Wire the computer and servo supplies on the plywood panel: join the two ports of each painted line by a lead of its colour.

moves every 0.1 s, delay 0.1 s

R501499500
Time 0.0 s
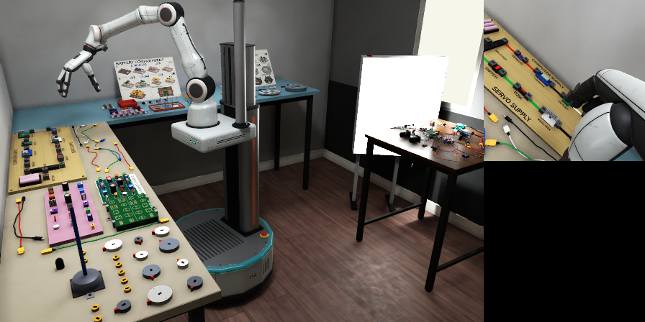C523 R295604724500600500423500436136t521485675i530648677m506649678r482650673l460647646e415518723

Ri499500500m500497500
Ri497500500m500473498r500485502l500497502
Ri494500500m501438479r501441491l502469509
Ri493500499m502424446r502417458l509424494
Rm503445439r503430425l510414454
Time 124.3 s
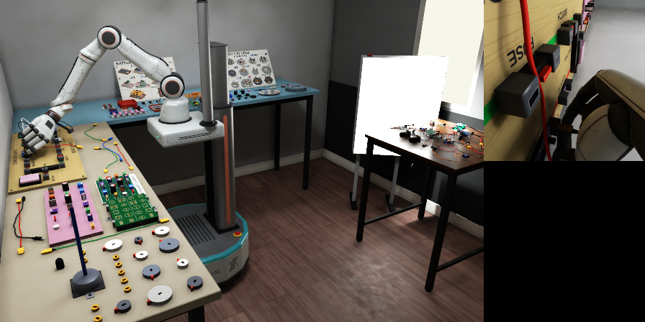C523 R251657650429554455551496414000t523552654i526582656m509564589r486561579l469559572e343541720

hold
R501508501
R500508501
R502508502
R503509503
R502509502
R501509501
R502509502
R503509503
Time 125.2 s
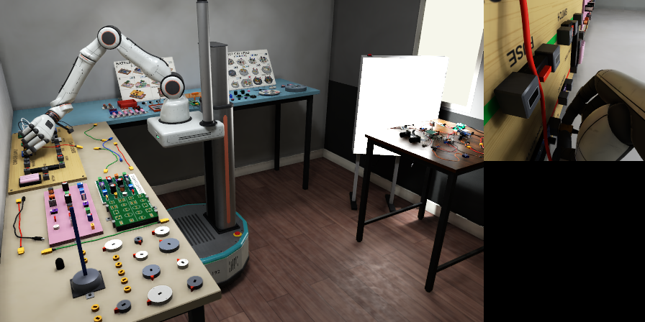C523 R251657650429554455551496414000t523552654i526582656m509564589r486561579l469559572e343541720

R502509502
R501510501
R502510502
R504510503
R503510503
R502510502
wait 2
R501505501500500500500t503515493i503484492m500500501r500500501l501500501
R501500500t503507497i502492496m500499507r500497504l502497503
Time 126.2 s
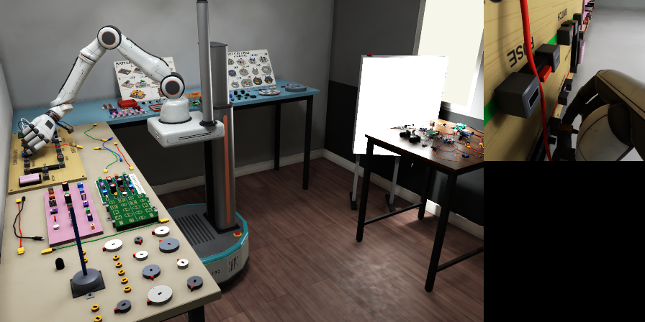C523 R251657650429554455551495414000t523552654i526582656m509564589r486561579l469559572e343541720

R500496500500500499500t502499500i500501499m500498512r500499507l502496508
R500492499501500499500t501496501i499504500m499501511r500498508l501497511
R499490499501499499500t501496501i499504500m499500508
R500491499501499498500t500502499i500498499m500500505r500498507l500500505
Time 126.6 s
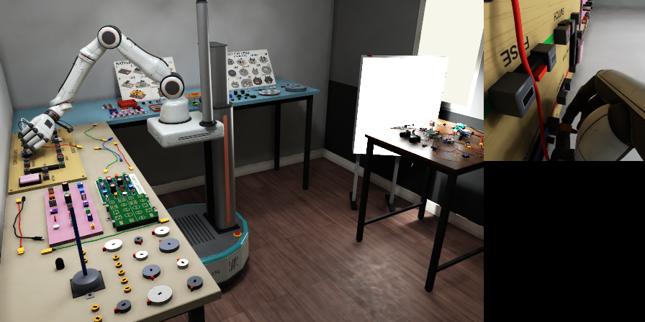C523 R251655649430556455551495414004t525548655i525585656m509563601r486559588l470555581e344540720

R500494500501500498500t501509497i502491497m500499500r500499502l500501499
R500495500501500499500t501515494i502486494m500500495r500500497l501501496
R501497500501500499500t501514494i502487494m500500495r500500496
Rt500507497i501493497m500500496r500500496l501501496
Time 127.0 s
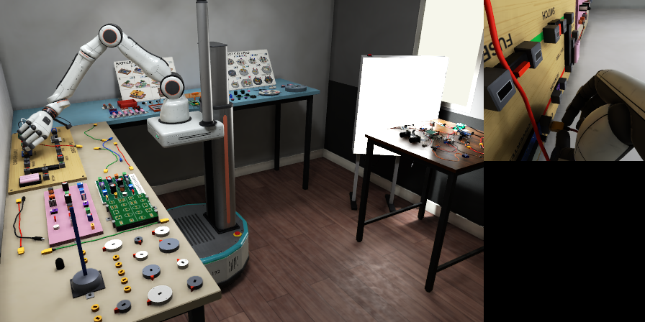C523 R250653649432558456551495414000t525553653i526581655m509562600r486558589l470556581e345539720

Rt500507497i501493497m500500496r500501496l501501497
R502502500t501509496i502491496m500500496r500501496l501501497
R502503500t501512495i502489495m500500496r500501496l500501497
R502505500t501514494i502487494m500500496r500501496l500501497
